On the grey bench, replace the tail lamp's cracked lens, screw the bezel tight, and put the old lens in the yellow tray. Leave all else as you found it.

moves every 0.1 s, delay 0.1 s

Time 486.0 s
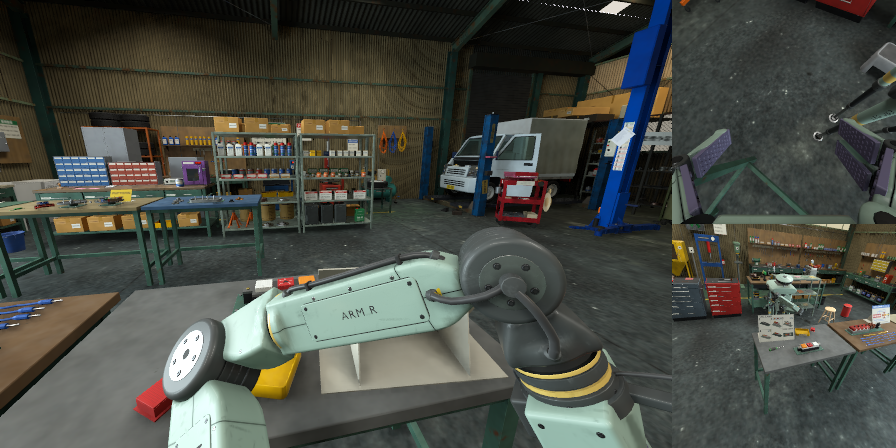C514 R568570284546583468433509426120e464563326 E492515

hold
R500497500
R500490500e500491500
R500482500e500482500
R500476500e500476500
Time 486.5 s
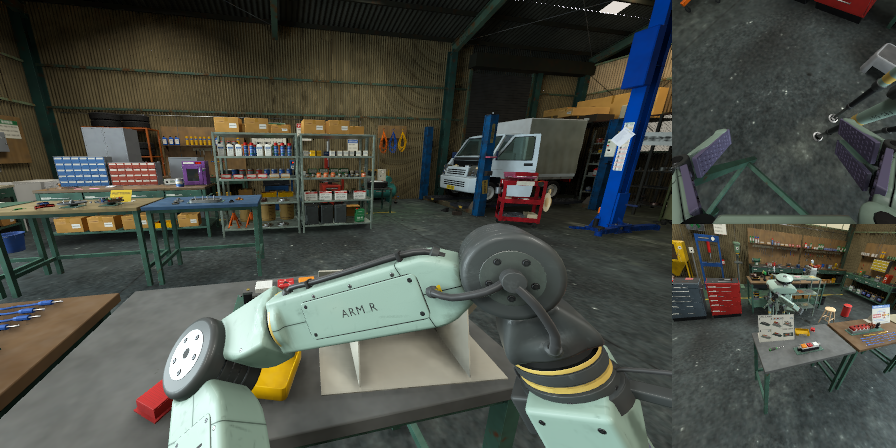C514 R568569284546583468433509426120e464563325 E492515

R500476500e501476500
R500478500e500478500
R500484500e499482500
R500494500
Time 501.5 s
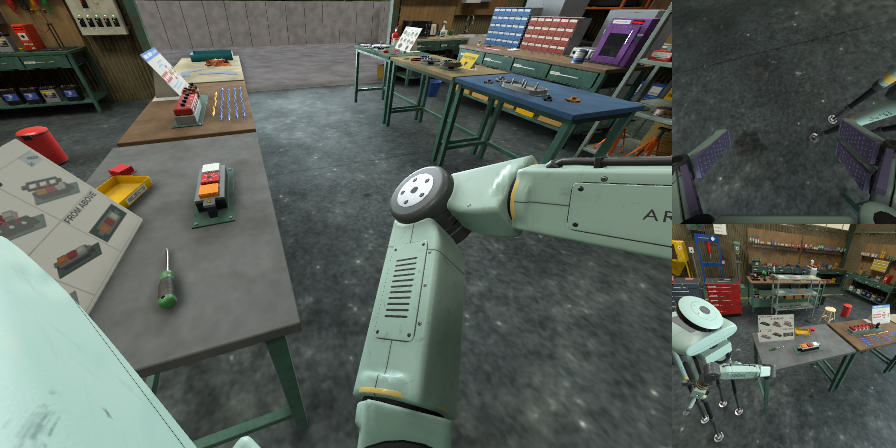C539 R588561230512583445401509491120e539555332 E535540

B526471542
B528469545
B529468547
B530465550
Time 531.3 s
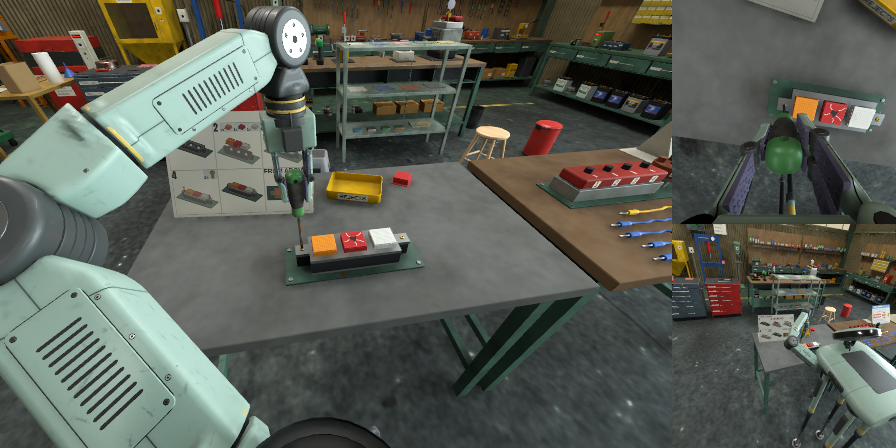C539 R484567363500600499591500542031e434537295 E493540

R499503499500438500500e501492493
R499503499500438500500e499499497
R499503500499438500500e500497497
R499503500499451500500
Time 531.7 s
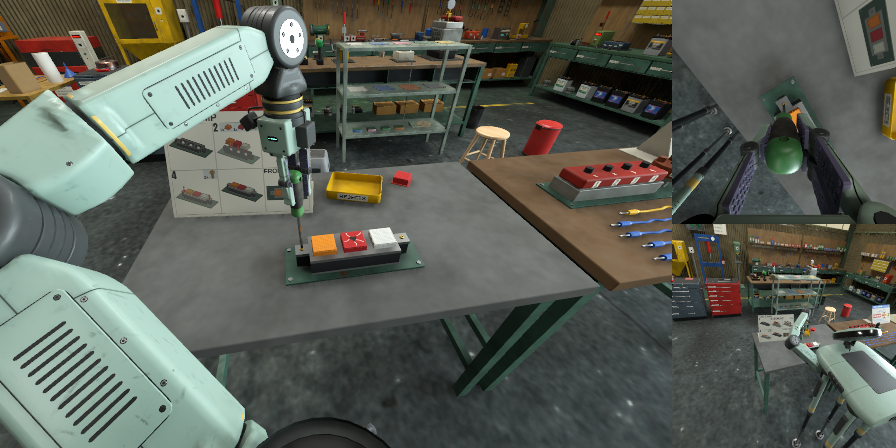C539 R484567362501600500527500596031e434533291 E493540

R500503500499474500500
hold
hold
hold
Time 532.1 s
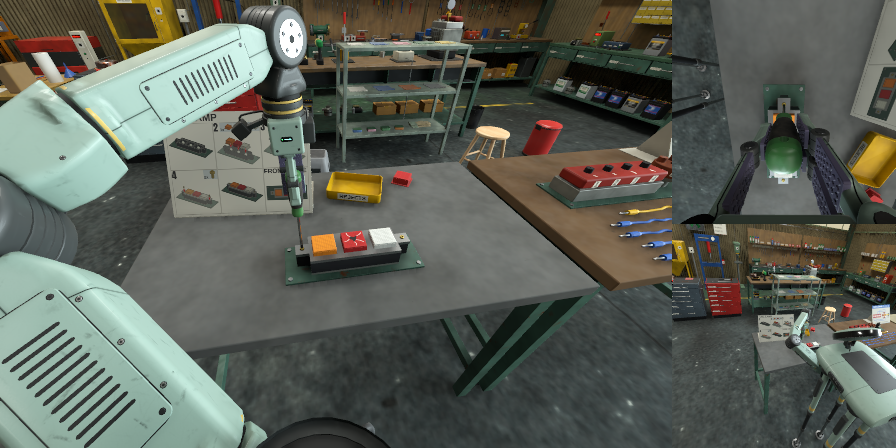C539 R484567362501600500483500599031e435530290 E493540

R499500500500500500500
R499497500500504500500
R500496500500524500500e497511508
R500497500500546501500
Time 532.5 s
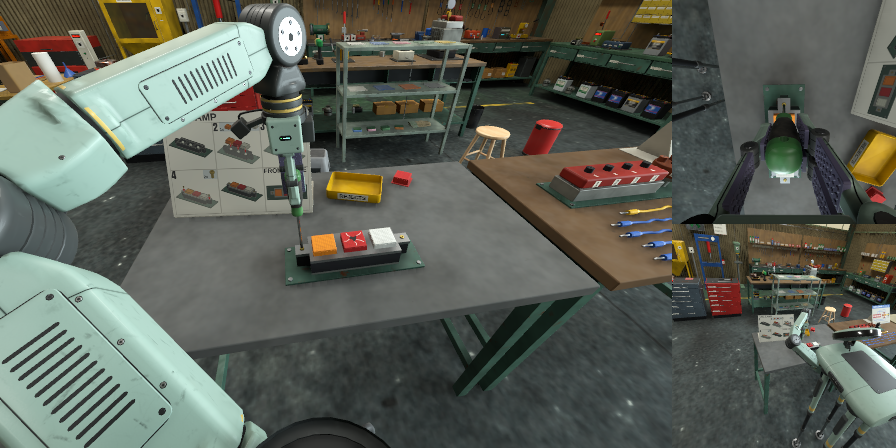C539 R483566362501600500489501599031e435530289 E493540

R500500501500559500500
R501501502500562500500
R501500501500562500500e499516512
R501500500500562501500e501508508
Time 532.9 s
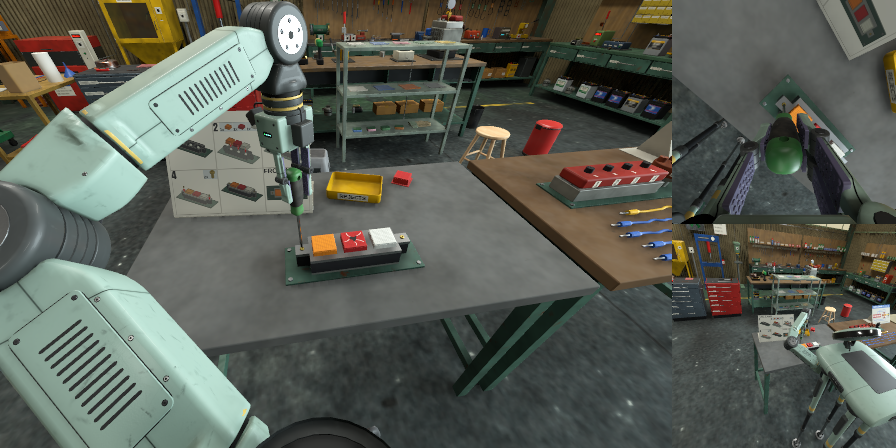C539 R484566363501600499566500575031e434539295 E493540

R501500500500561500500e501499501
R501500500500561500500e501500502
R501500500500562500500e501498500
R501500500500562500500e501499500
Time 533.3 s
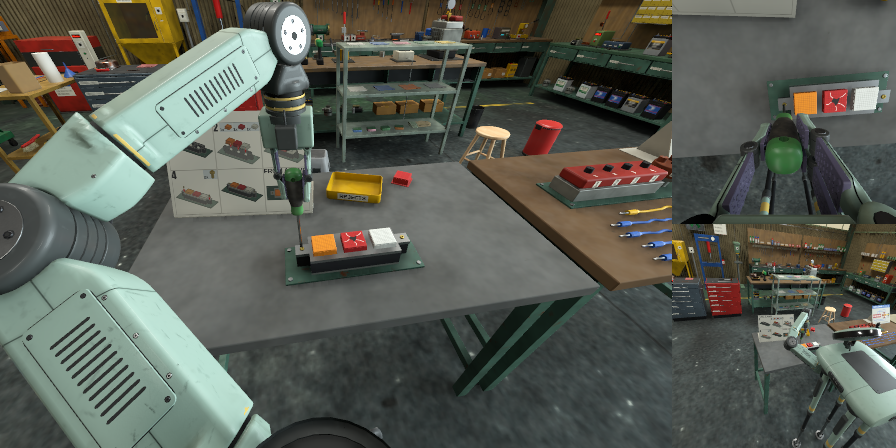C539 R484566363500600499600500496031e434540297 E493540

R501500500500562500500e500498499
R501500499500562500500e499502501
R500500499500560500500e499502500
R500500499500562500500e500500499
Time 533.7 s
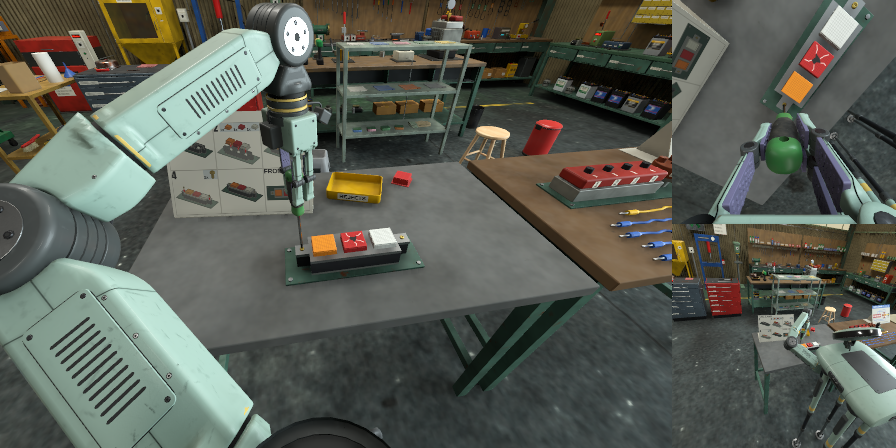C539 R484566362499600500551501414031e434541297 E493540

R500499499500562500500e499501500
R500500499500562500500e499498498
R500500499500562500500e499501499
R500500499500562500500e499500498
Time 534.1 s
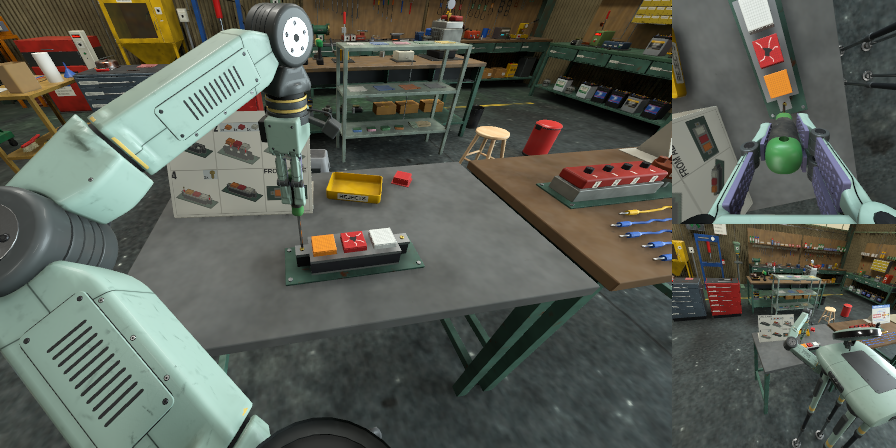C539 R484566362499600501466501406031e433541296 E493540

R500500499500562500500e499500499
R499500499500562501500e499500499
R499500500500561500500e499500498
R499500500499558500500e499502500
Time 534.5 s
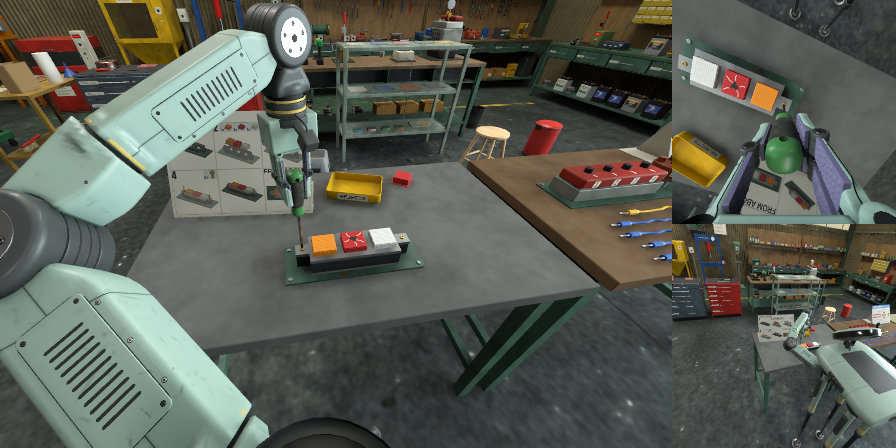C539 R484566362500600502410500457031e433541296 E493540

R499502500500537500500
R500505500500510500500
R500504500500478500500
R501504500500453500500
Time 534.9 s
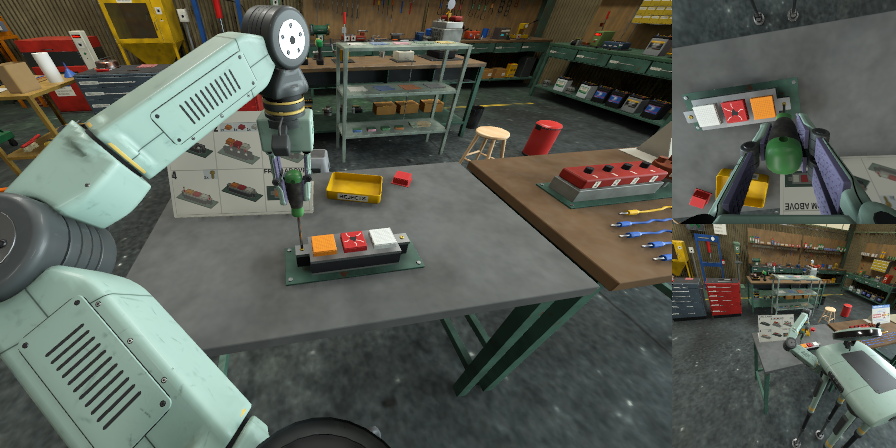C539 R484567362500600501400500495031e432542296 E493540

R501503500500441500500
R501503501500438500500e505483491
R501503501499437500500
R500503502499438500500e504492497
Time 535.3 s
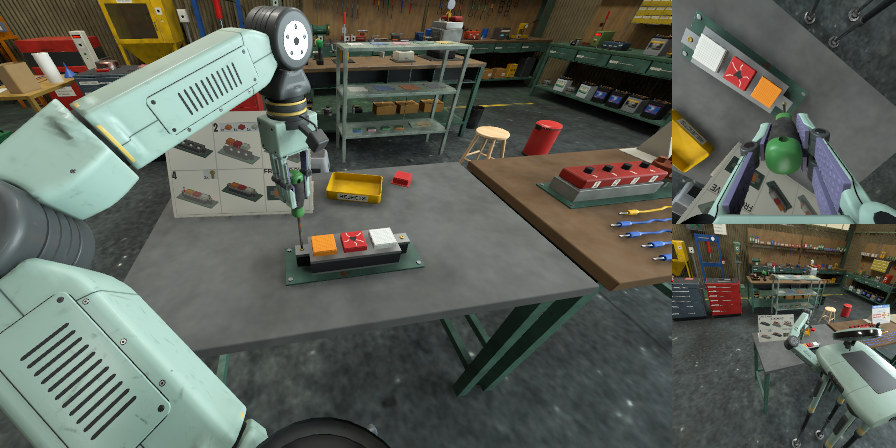C539 R484567362499600501436501423031e434535293 E493540

R500503501500437500500e500501502
R500503501500437500500e500500501
R500503501500438500500e500500501
R500503501500437500500e501499500
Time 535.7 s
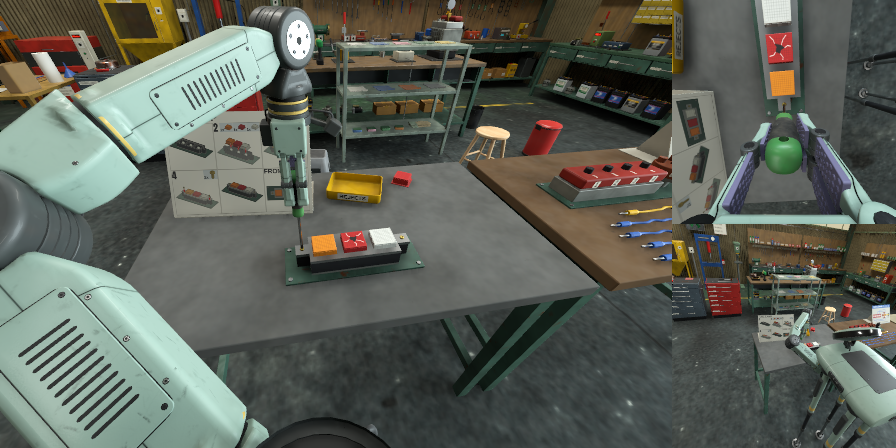C539 R484567362499600500531500405031e435533292 E493540

R499503501500438500500e501500500
R499503501500436500500e499503501
R499503501500436500500e499501500
R499503501500438500500e499501500
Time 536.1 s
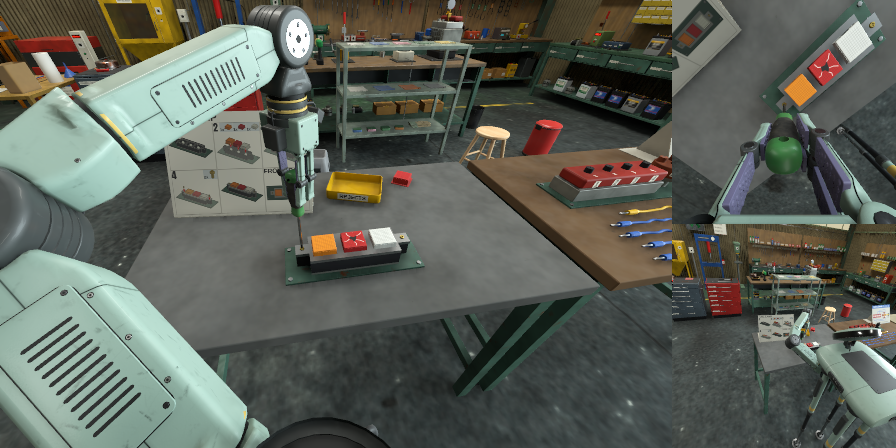C539 R484567363499600499593501463031e436532292 E493540

R499503501500437500500e499501498
R498503501500437500500e499500498
R499503500500438500500e497503499
R499503500501436500500e497501497
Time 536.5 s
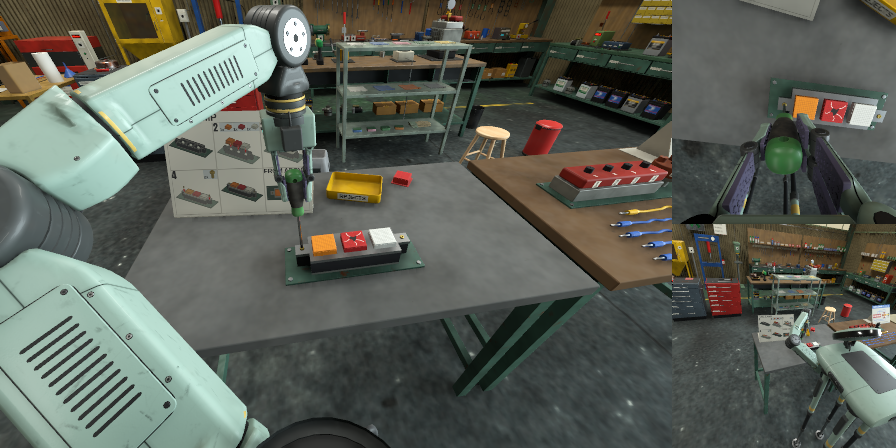C539 R484567363500600498592500539031e436532292 E493540

R499503499501437500500e498500497
R499503500500437500500e499499496
R500503500500437500500e498503499
R500503500500442500500
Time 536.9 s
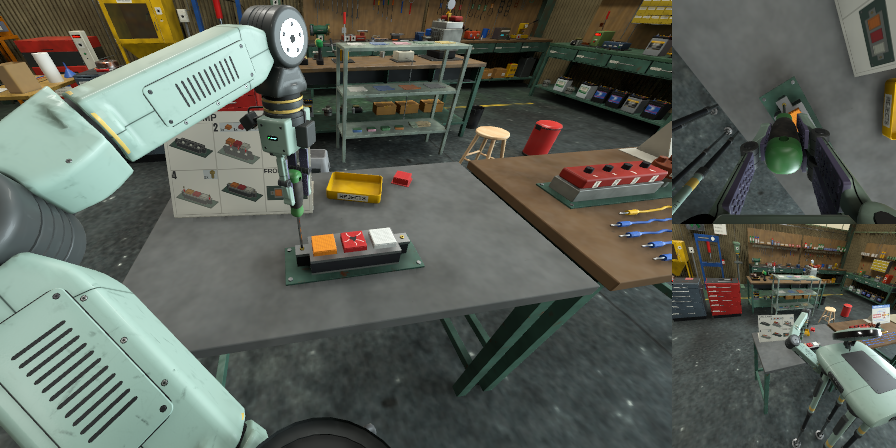C539 R483567363501600499527500596031e435532291 E493540

R500503500500463500500e500495495
R500503500500485500500
hold
R500503500500499500500
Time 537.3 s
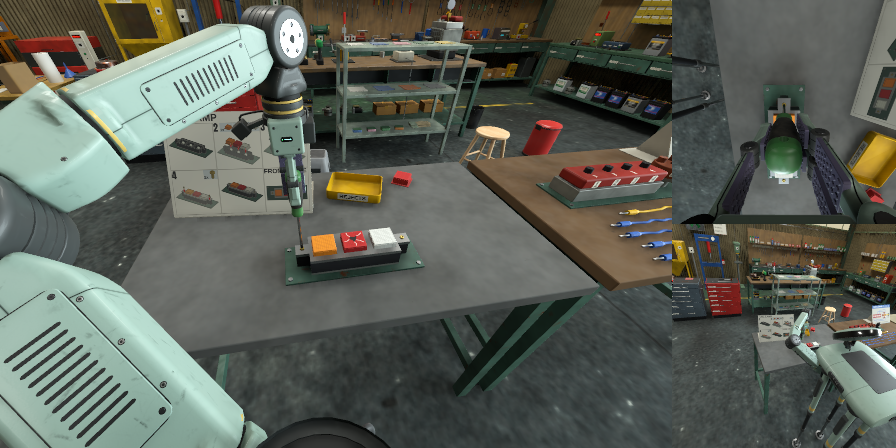C539 R484567362501600500484500599031e435531290 E493540

hold
R499502500
R500499501e499504503
R500497501499503500500e499507506
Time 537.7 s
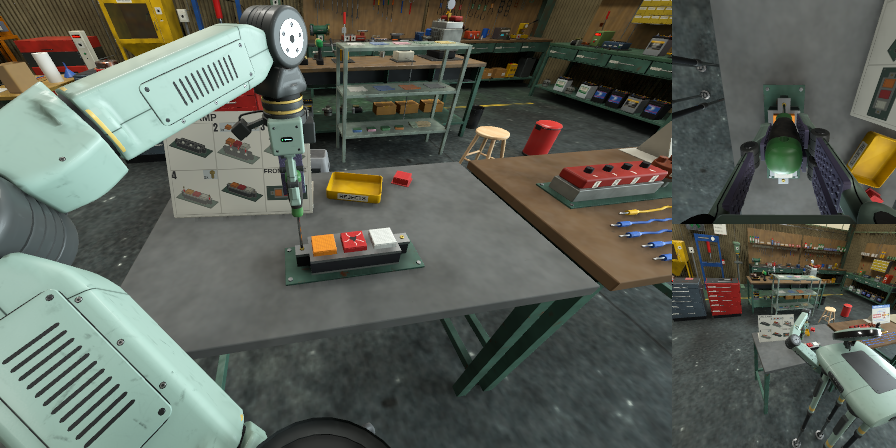C539 R483567362501600500483500599031e435531290 E493540

R500496501500524501500e498513511
R500498500500547500500
R500500501500560500500
R500501501500562500500
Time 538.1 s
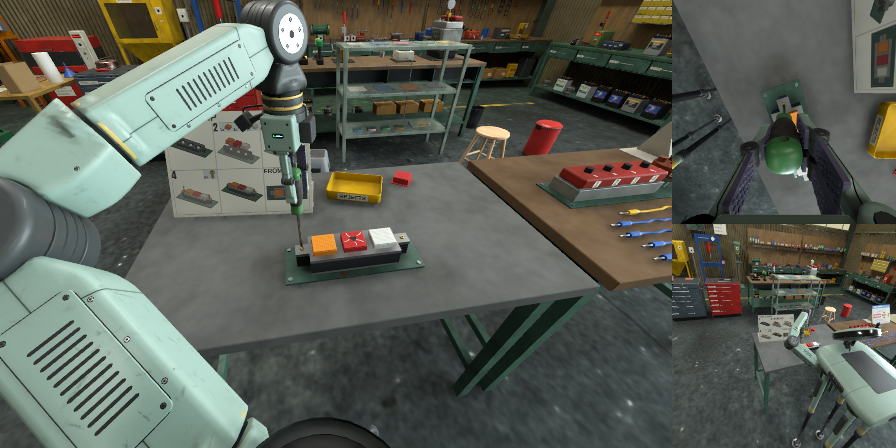C539 R483566362501600499527500596031e434536293 E493540

R501500501500562501500e500512510
R501500500500561501500e502500503
R501500500500561500500e502496500
R501500500500562500500e501499501
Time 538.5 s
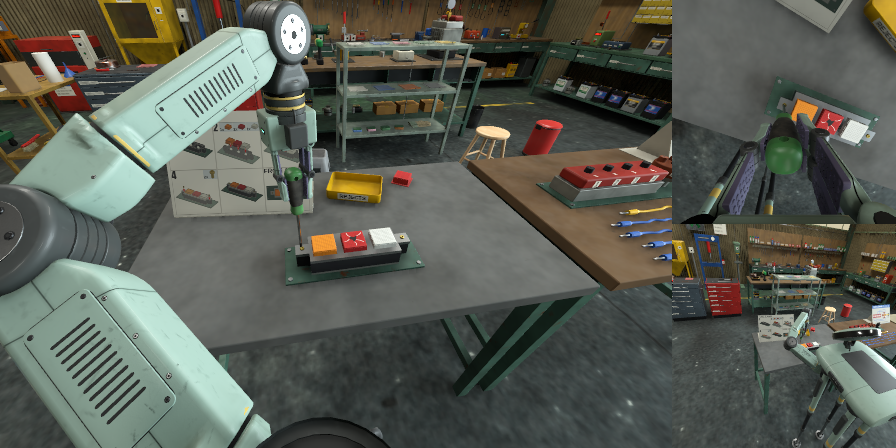C539 R484566363499600499592501539031e434541297 E493540

R501500500500561500500e501498500
R501500500500561500500e501500501
R501500500500562500500e500498499
R501500499500561500500e500500500
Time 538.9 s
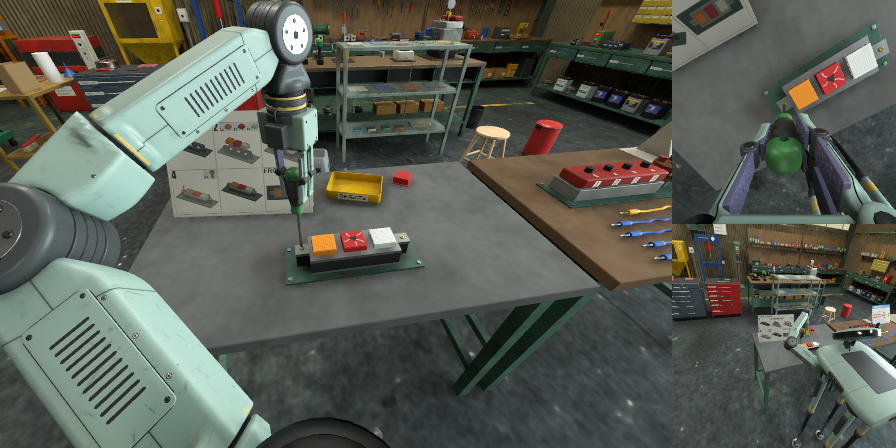C539 R484566363499600500588501453031e434540297 E493540

R501500499500561500500e500499499
R500500499499561500500e499503501
R500499499500561500500e499501500
R500500499500561500500e499500498
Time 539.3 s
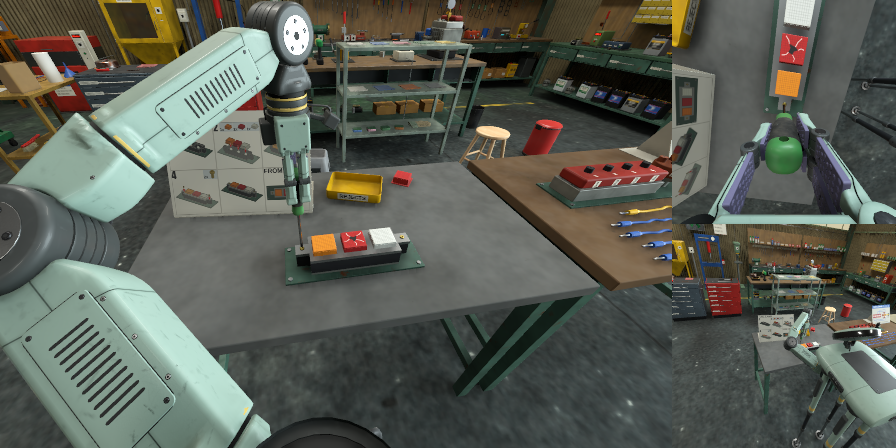C539 R484566362499600500520500402031e434541297 E493540

R500500499500561500500e499502500
R500500499500562500500e499499498
R500500499500563500500e499501500
R499500499500562500500e499500498
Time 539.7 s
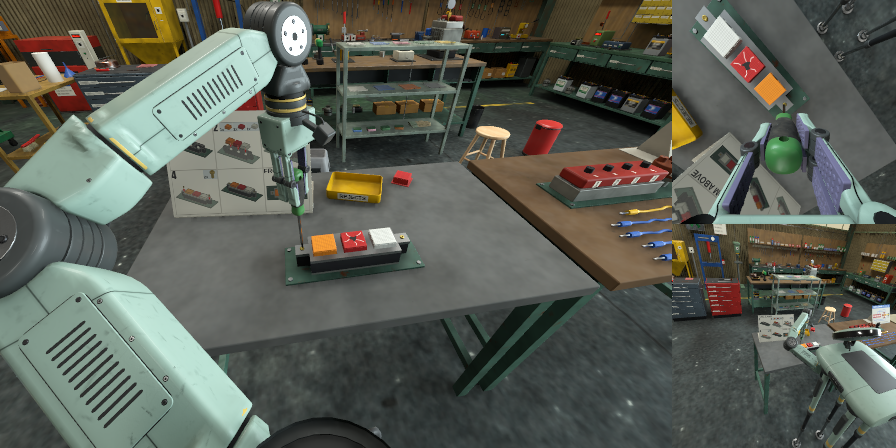C539 R484566362500600501437501422031e433541296 E493540

R499500500500562500500e499500499
R498500500500558500500e499499498
R499502500500538500500
R500505500500510500500
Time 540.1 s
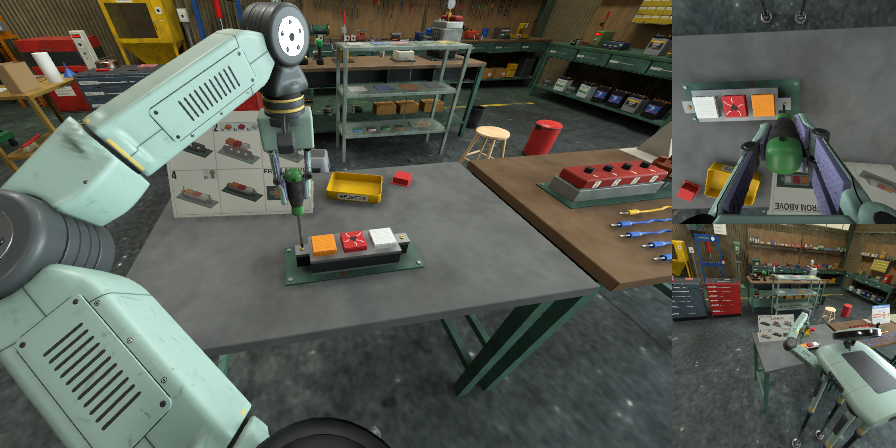C539 R484566362501600501400501495031e433541296 E493540

R501504500500478501500
R501504500500453500500
R501503501500440500500
R501503501500438500500
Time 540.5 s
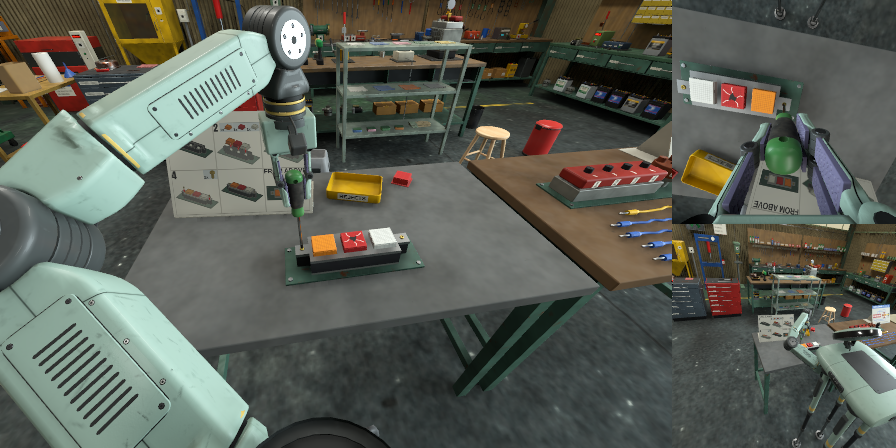C539 R484567362500600501409501458031e433539294 E493540

R501503501500437500500e504488494
R500503501500438500500e502495498
R500503502500437500500e501500501
R500503502500438500500e501500501
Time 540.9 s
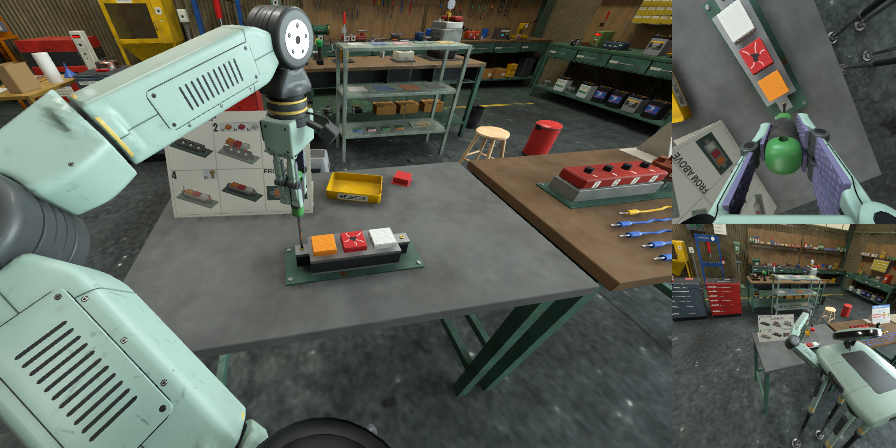C539 R484567362499600501476501403031e435533292 E493540

R500503501500438500500e500501501
R499503501500438500500e499501500
R499503501500437500500e500500500
R499503501500438500500e499502501
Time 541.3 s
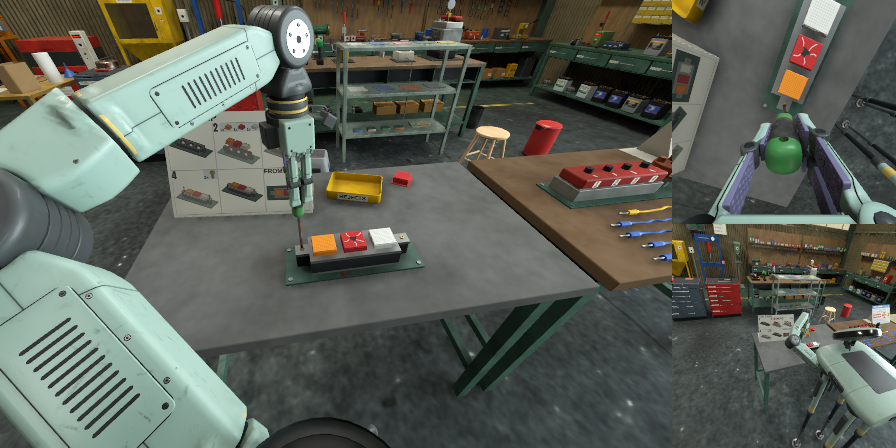C539 R484567363499600500559501420031e435533292 E493540

R499503501500437500500e499502500
R499503501500437500500e500500499
R499503501501438500500e499501499
R499503501501437500500e498501499
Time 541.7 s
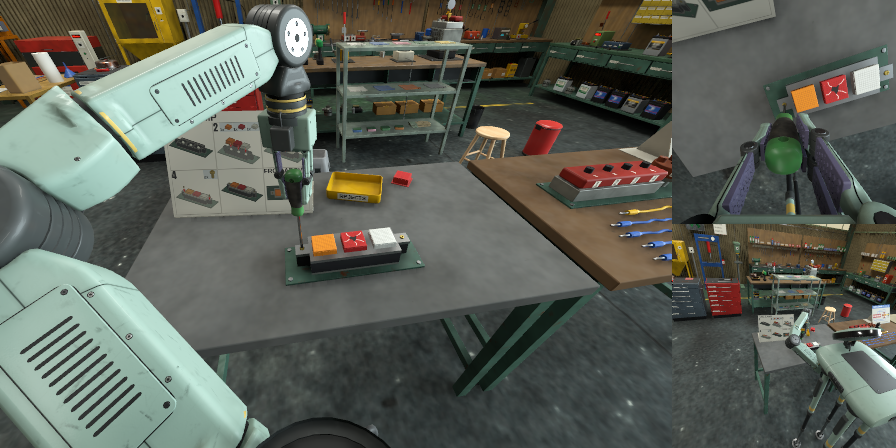C539 R484567363499600499600501496031e436532292 E493540

R499503500500437500500e498502499
R499503500500437500500e498502499
R499503500500438500500e498500497
R499503500500437500500e498500497
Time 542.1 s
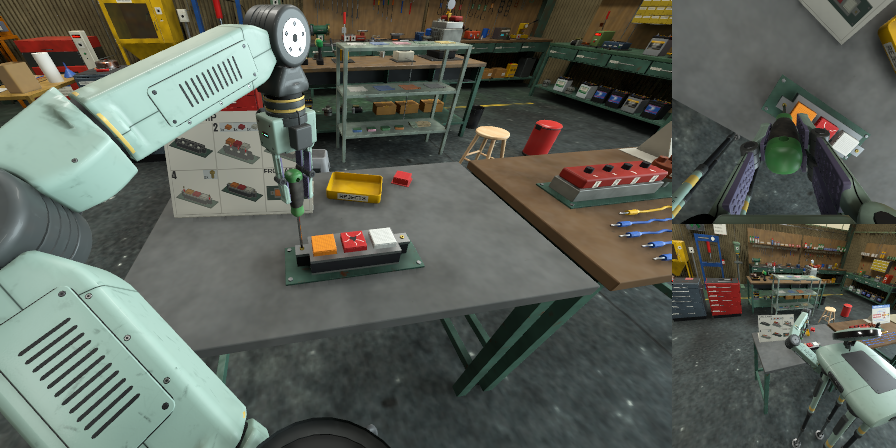C539 R484567363500600499567501574031e435532292 E493540

R499503499500437500500e498501497
R500503499500442500500e497506501
R500503500500463500500e497508503
R500503501500485500500
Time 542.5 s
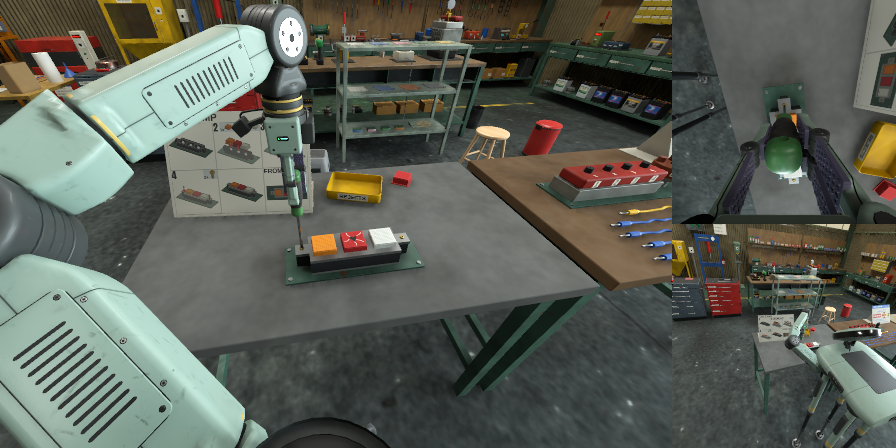C539 R483567362501600500489501599031e435533291 E493540

hold
hold
R500500500
R500497500500503500500
R500496501500524501500
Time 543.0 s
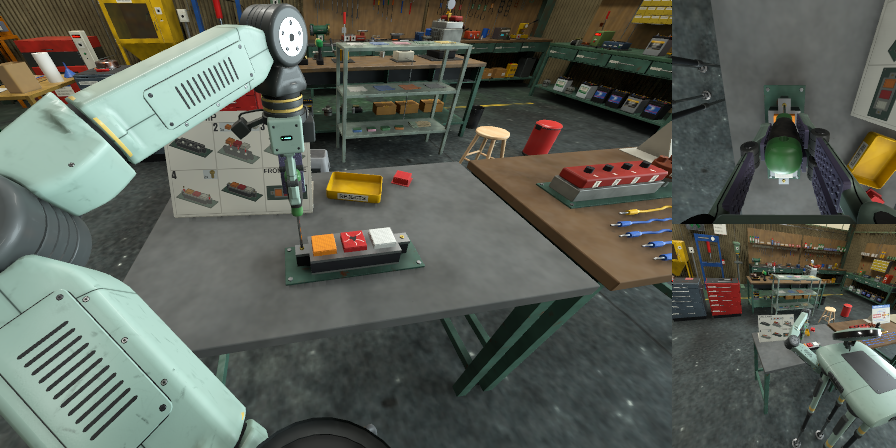C539 R483567362501600499484501599031e434534292 E493540

R500497501500547501500
R501500501500560500500
R501501501499561500500e498515511
R501500501500561500500e500509508
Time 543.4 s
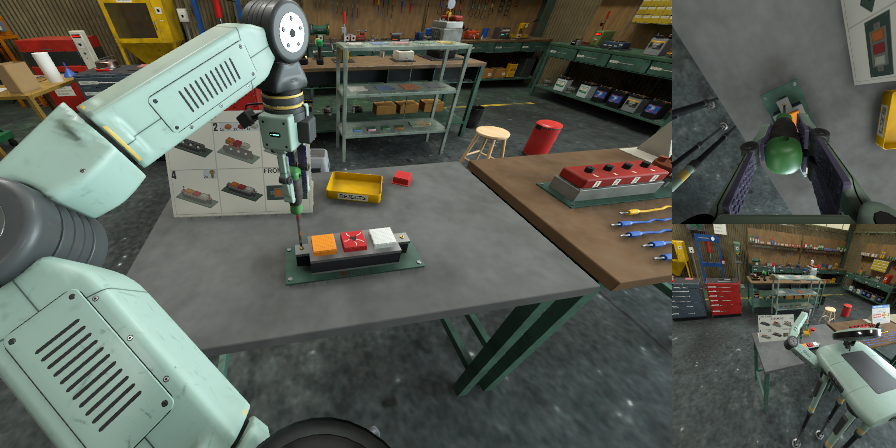C539 R483566362500600499538501592031e434538295 E493540

R501500501500562500500e501500501
R501500500500561500500e501500501
R501500500500562500500e500498499
R501500500500562500500e500498499
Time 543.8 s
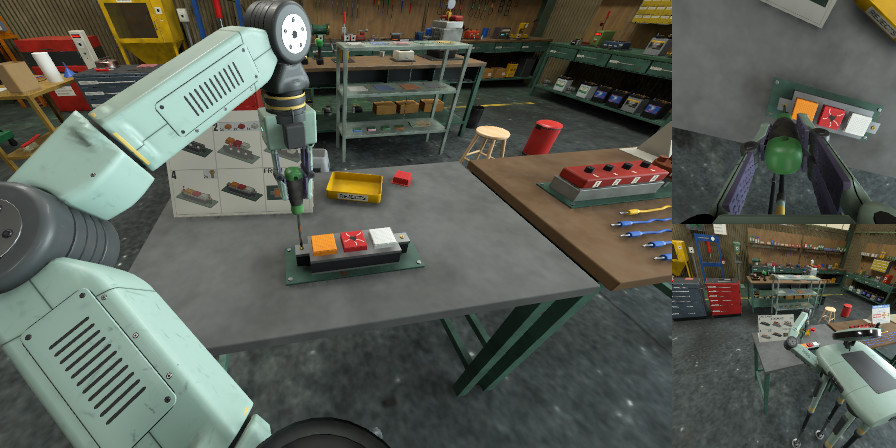C539 R484566363499600499595501530031e434540297 E493540

R500500500500563500500e500499499
R501500499500562500500e500499499
R501500499500562500500e499503501
R501500499500561500500e499501500
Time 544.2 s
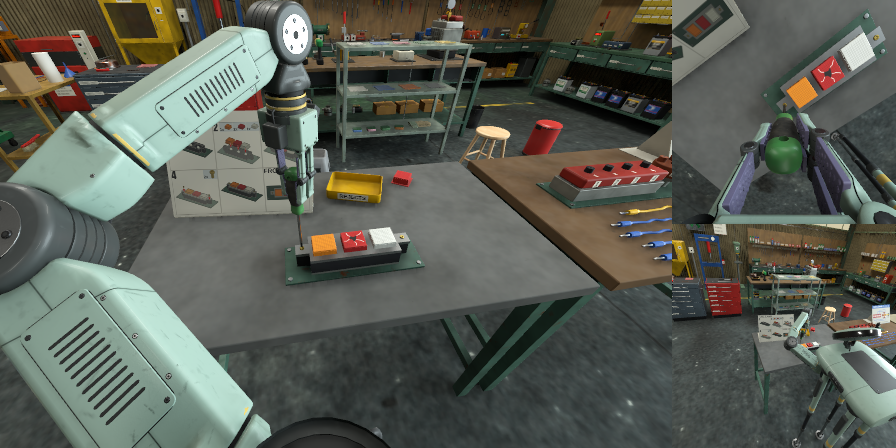C539 R484566363499600500582501443031e434540297 E493540

R500500500500561500500e499503501
R500500499500562500500e499499498
R500500499500561500500e499501499
R500499499500562500500e499500499
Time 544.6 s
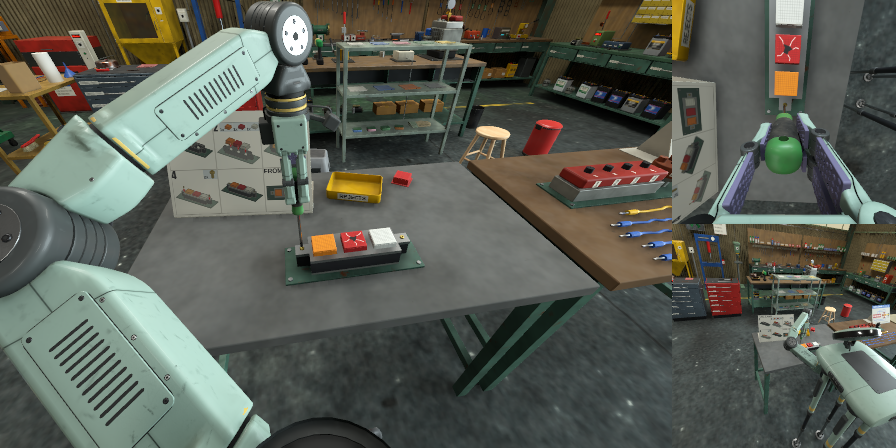C539 R484566362500600501509501400031e433541297 E493540

R500500499500562500500e499500498
R499500499500562500500e499501500
R499500499500561500500e500499499
R499500500500563500500e500501501
